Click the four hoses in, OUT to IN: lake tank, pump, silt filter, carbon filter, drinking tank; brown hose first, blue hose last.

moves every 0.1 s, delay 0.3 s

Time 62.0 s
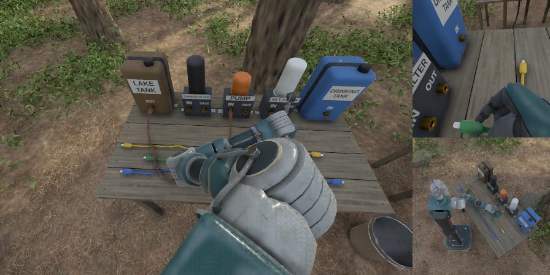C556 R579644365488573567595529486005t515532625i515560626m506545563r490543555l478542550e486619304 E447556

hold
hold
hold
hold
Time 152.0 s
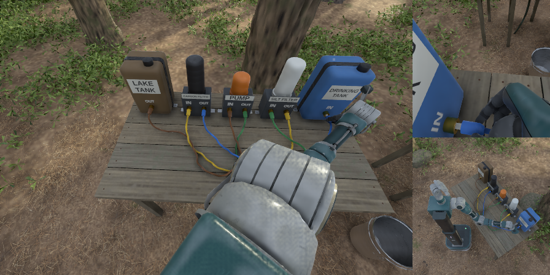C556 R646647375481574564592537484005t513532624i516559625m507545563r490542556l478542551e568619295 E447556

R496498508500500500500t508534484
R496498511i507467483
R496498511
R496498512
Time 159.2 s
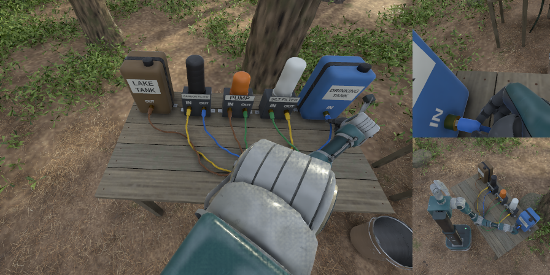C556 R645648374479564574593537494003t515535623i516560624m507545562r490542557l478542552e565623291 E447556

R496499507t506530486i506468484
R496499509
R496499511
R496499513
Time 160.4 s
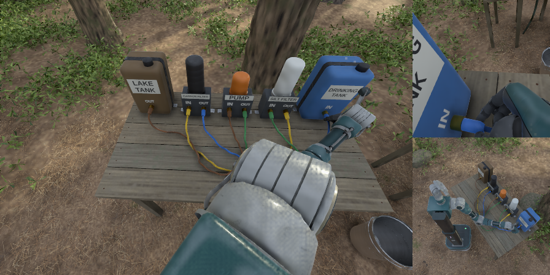C556 R645647379481568571592537489002t508537622i515562625m507545562r490543556l478542551e565621297 E447556

R497499506501499500500t506515495i503482494
R499499500500500500500t501500500i500499500
R499499500t500499500i500501500
R498499501t500498500i500501500
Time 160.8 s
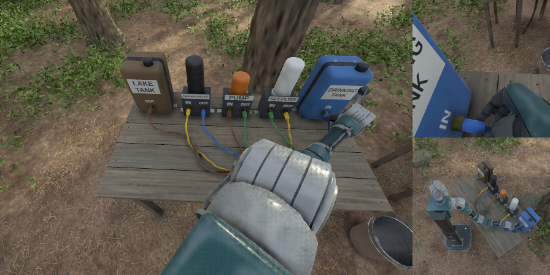C556 R645647379481568571592537489002t507537622i515562625m507545562r490543556l478542551e566621297 E447556

Rt501498500i500500499
R498499498t500497500i500500499
Rt503492501i500503499m500499504r500500503l500499503
Rt505492502m500499506r500499503
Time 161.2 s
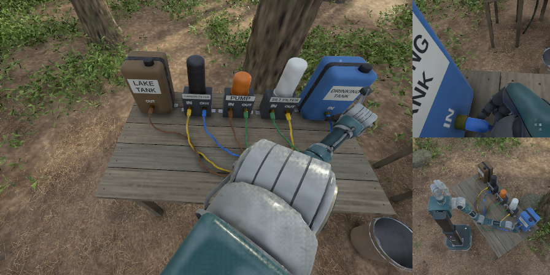C556 R645647377481568570592537489006t507535622i515567626m507545562r490543556l478542551e566621295 E447556

Rt506493502i500503500r500498507l501498506
R499498499t505494501i501503500m500500506r500499504l501499504
R499491497t503490501i500507500m500500503r500499503l500500503
R499481493t502488500i500508500m500500505r500500502l500500502
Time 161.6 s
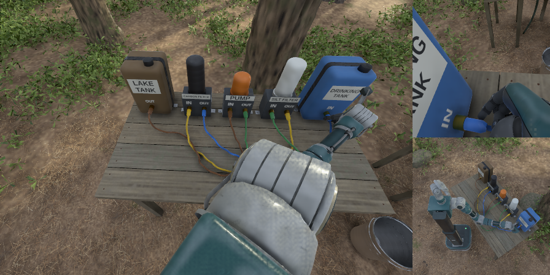C556 R645646377481568571592537489015t511527623i515570625m507544567r490541559l478540554e566621295 E447556

R498473487r500500502
R497468482r500500502
R497465474t500498500m500500502r500500502l501500501e507500487
R497464467r500500502
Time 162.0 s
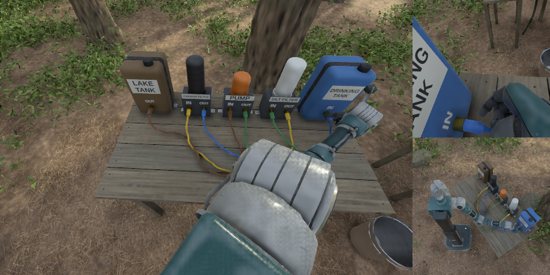C556 R645640374481568571592537489030t515516624i515578625m507543573r490541563l478540558e566621293 E447556

R497467462l501500501
R497470462
R497476466500499500500
R497481471
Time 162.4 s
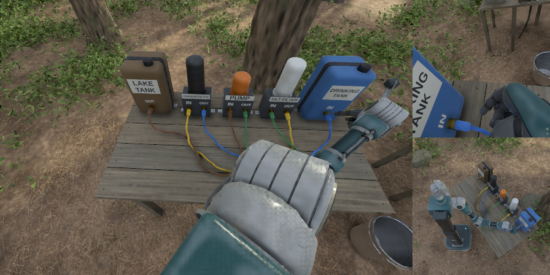C556 R644626361481568571592537489032t515514624i515579625m507543575r490541565l479540559e568622287 E447556

R498486478
R498490484
R498494492
hold
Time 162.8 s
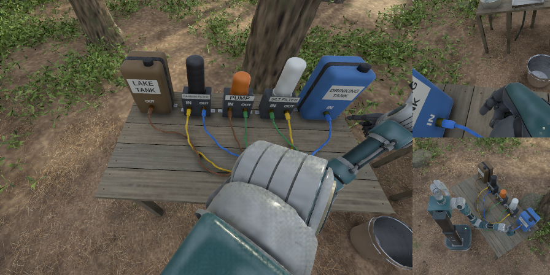C556 R644618349481568570592537489032t515514624i515579625m507543575r490541566l479540559e570622282 E447556

hold
hold
hold
hold
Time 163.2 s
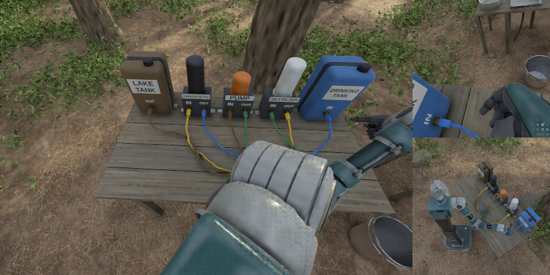C556 R643617347481568570592537490032t515514624i515579625m507543575r490541566l479540559e570622281 E447556

hold
hold
hold
hold
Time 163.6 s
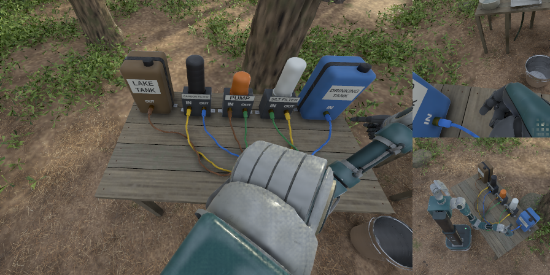C556 R643617347481568570592537490032t515514624i515579625m507543575r490541566l479540559e570622281 E447556

hold
hold
hold
hold
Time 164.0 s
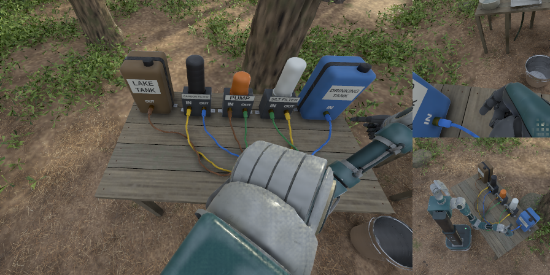C556 R643617347481568570592537490032t515514624i515579625m507543575r490541566l479540559e570622281 E447556

done
